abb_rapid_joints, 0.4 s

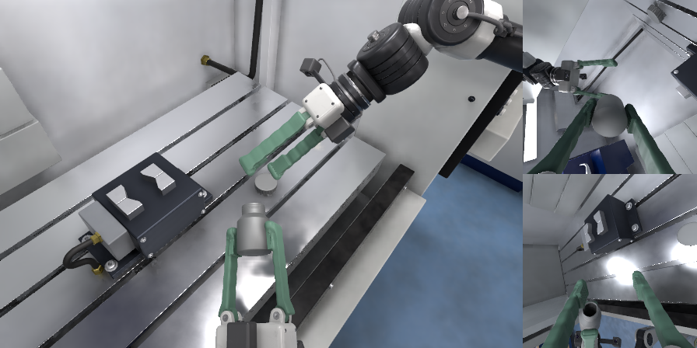R joints 44 51 -26 113 -63 -11 -49, 530 -232 207, 37 62 -69, -8 -72 -69, 78. L joints 19 8 -52 90 7 21 37, 458 -124 197, 66 -71 25, 71 48 -51, 47. Torso joints 524. Camera 308 65 630, 39 -51 -77, -76 -65 5
T_ROB_R: MoveAbsJ [43.5,50.9,-25.7,112.8,-62.7,-11.3,-49.5], vmax, fine, tool0;
T_ROB_R: g_MoveTo 78.4;
T_ROB_L: MoveAbsJ [19.4,7.8,-51.9,90.0,6.7,21.0,36.7], vmax, fine, tool0;
T_ROB_L: g_MoveTo 46.8;
Set_torso [524.2];

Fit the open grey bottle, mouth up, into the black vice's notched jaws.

T_ROB_R: MoveAbsJ [42.7,48.6,-23.9,111.3,-64.5,0.0,-40.6], vmax, fine, tool0;
T_ROB_L: g_MoveTo 37.4;
